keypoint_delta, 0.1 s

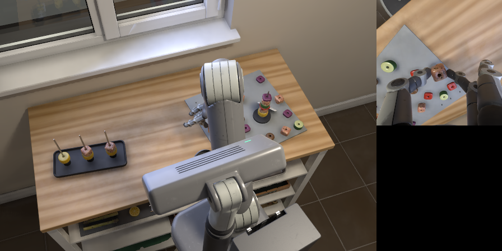R 97 1318 847, -10 99 3, -94 -10 32, 33, tips 0 -30 175, 30 103 174, 0 26 178, -30 99 175. Base. Camera 2266, 0 84 54, 100 0 0

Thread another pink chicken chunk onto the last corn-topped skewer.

R439485517485498504512501495t500507498i500505497m500488497r500499500 B500500500
